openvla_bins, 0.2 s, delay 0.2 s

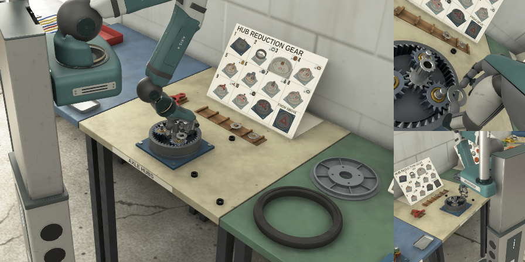R -49 19 1827, -6 81 59, 93 -17 33, 19, tips 17 22 107, 17 69 108, 6 44 65. Base. Camera 1084, 3 -84 -54

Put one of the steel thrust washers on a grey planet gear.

128 128 128 129 127 128 12 128 128 128 128 128 128 128 128 128 128 128 128
